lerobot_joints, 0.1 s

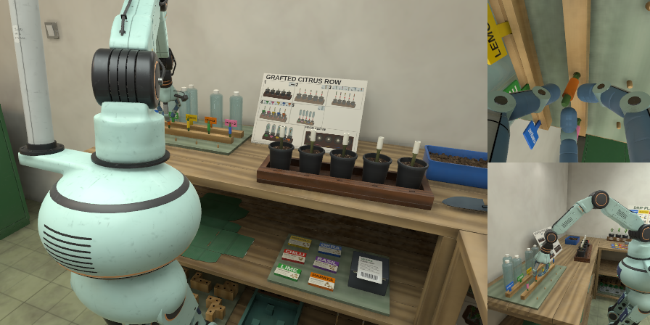R joints -27 49 80 -5 27 -116, 591 315 91, 29 15 -94, -82 55 -16, 20, tips 0 -18 145, 16 9 145, -15 9 145. Torso joints 306. Base. Camera -594 -481 474, 86 33 -39, 36 -93 2
{"j1.pos": -27.5, "j2.pos": 49.3, "j3.pos": 80.0, "j4.pos": -5.1, "j5.pos": 26.6, "j6.pos": -116.1, "grip.pos": 14, "thumb_x.pos": 0.0, "thumb_y.pos": -18.4, "thumb_z.pos": 145.5, "index_x.pos": 16.0, "index_y.pos": 9.3, "index_z.pos": 144.9, "middle_x.pos": -15.4, "middle_y.pos": 8.8, "middle_z.pos": 145.1, "t1.pos": 305.8, "forward.pos": 0.0, "left.pos": 0.0, "turn_left.pos": 0.0}

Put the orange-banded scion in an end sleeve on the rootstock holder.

{"j1.pos": -27.4, "j2.pos": 50.8, "j3.pos": 79.4, "j4.pos": -5.3, "j5.pos": 25.5, "j6.pos": -115.8, "grip.pos": 8, "thumb_x.pos": 0.0, "thumb_y.pos": -13.4, "thumb_z.pos": 143.5, "index_x.pos": 9.0, "index_y.pos": 5.3, "index_z.pos": 141.9, "middle_x.pos": -9.4, "middle_y.pos": 4.8, "middle_z.pos": 142.1, "t1.pos": 305.8, "forward.pos": 0.0, "left.pos": -0.1, "turn_left.pos": 0.0}
